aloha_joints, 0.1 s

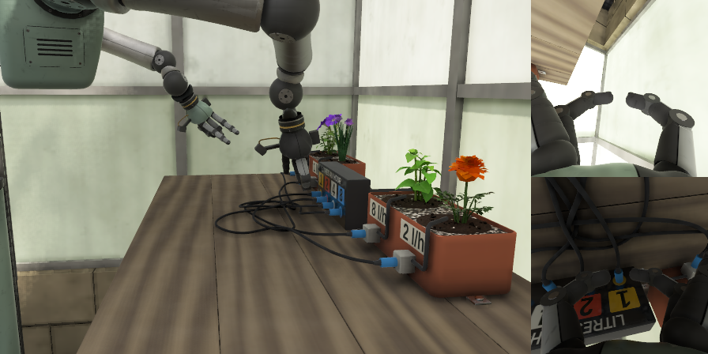R joints 78 35 -94 97 -68 -22 79, 577 -138 870, 26 7 -96, 33 93 16, 23, tips 0 -21 128, 23 103 129, 0 20 131, -23 100 132. L joints 95 77 -117 119 -39 -38 38, 566 398 943, 64 11 -76, -18 98 -1, 15, tips 0 17 129, 23 -103 129, 0 -15 131, -23 -103 129. Torso joints 774. Base. Camera -4 -1048 1099, 46 87 -19, 89 -46 0
[1.665, 1.336, -2.033, 2.081, -0.686, -0.664, 0.664, 0.12, 0.000, 0.017, 0.129, 0.023, -0.103, 0.129, 0.000, -0.015, 0.131, -0.023, -0.103, 0.129, 1.366, 0.605, -1.649, 1.689, -1.193, -0.388, 1.378, 0.18, 0.000, -0.021, 0.128, 0.023, 0.103, 0.129, 0.000, 0.020, 0.131, -0.023, 0.100, 0.132, 0.774, 0.000, 0.000, 0.000]

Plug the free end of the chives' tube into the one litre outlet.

[1.666, 1.336, -2.033, 2.080, -0.688, -0.662, 0.664, 0.12, 0.000, 0.017, 0.129, 0.023, -0.103, 0.129, 0.000, -0.015, 0.130, -0.023, -0.103, 0.129, 1.447, 0.559, -1.736, 1.892, -1.296, -0.555, 1.659, 0.35, 0.000, -0.033, 0.130, 0.023, 0.103, 0.129, 0.000, 0.031, 0.131, -0.023, 0.103, 0.130, 0.774, 0.000, 0.000, 0.000]
